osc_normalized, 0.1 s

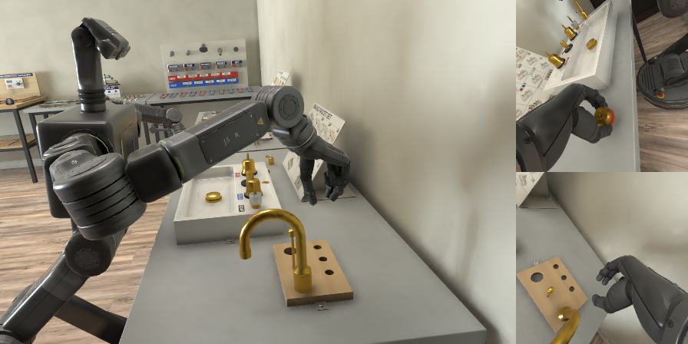R 542 -336 222, 1 0 -100, 92 39 1, 27, tips 15 26 125, 24 68 126, 6 68 125, -10 41 66, -21 39 60. L 181 472 45, 1 -1 -100, -49 87 -1, 32, tips 15 -22 124, 25 -69 125, 6 -70 125, -10 -40 59, -21 -39 54. Base. Camera 367 -1003 519, 7 94 -33, 99 -10 -6

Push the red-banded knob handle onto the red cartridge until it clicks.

[-0.002, -0.001, 0.001, 0.000, 0.000, 0.000, 0.43, 0.000, 0.000, 0.000, 0.000, 0.000, 0.000, 0.000, 0.000, 0.000, 0.000, 0.000, 0.000, 0.000, 0.000, 0.000, 0.058, -0.053, 0.110, 0.000, 0.000, 0.000, 0.64, 0.000, 0.000, 0.000, 0.000, 0.000, 0.000, 0.000, 0.000, 0.000, 0.001, -0.005, -0.006, 0.000, 0.000, 0.000, 0.000, 0.000, 0.000]
